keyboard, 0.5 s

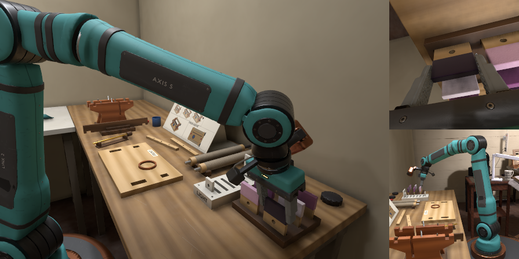R 189 317 425, 24 96 15, -53 0 85, 61. Camera 386, 1 31 95, 100 -2 0

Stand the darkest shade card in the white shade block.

> r39 w3 x9
